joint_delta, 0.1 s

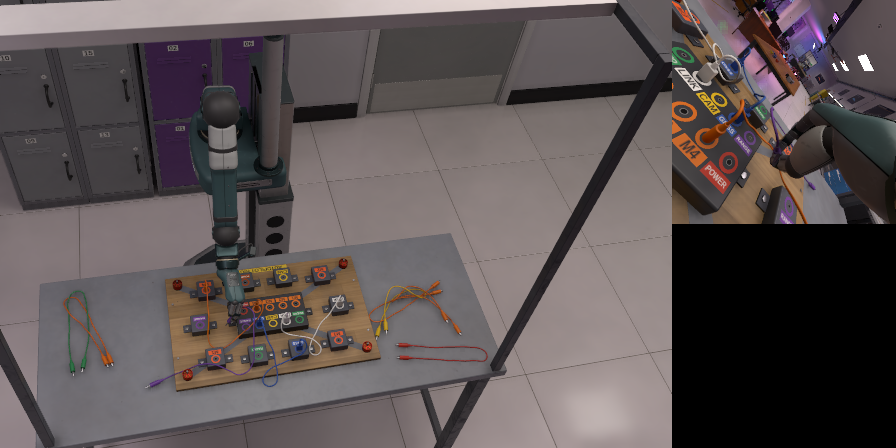R joints -84 45 119 -37 -14, 113 562 82, 18 27 -95, -10 96 26, 1, tips 15 36 123, 16 58 125, 7 45 63. Torso joints 744. Base. Camera 264 1654 1846, -23 -60 -77, -97 24 10

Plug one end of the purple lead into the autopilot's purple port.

R501486497525593499t501510497i502490496m500500501 B500500500
